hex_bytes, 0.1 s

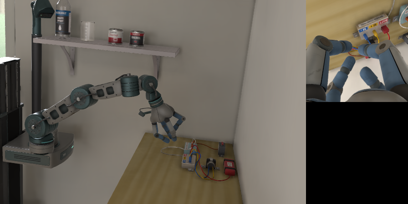R 128 526 1444, 48 87 6, 83 -48 29, 28, tips 0 -26 157, 16 0 157, 0 21 124, -18 0 157. Base. Camera 678, 2 25 97, 100 -9 0

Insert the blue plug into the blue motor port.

7F77D87B28058017F7D43800800800800800800800800800800800800800800800
